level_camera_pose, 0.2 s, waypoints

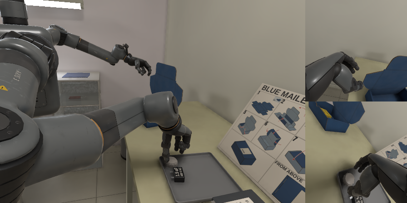R 84 356 529, 0 100 0, 64 0 77, 56, tips 17 11 123, 27 84 125, 6 83 125, -13 40 66. L -35 206 1151, 44 67 -59, -80 0 -60, 35, tips 17 -21 123, 26 -72 125, 6 -72 125, -13 -40 67. Base. Camera 407, 1 32 95, 100 -4 0
R521589382500600500564500577056t500500500i500500500m500500500r500500500 L491552538544567441420500440035t500500500i500500500m500500500r500500500 B500500500

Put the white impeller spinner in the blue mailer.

R521593382500600500564500577051t500504500i500498500m500498500r500500499
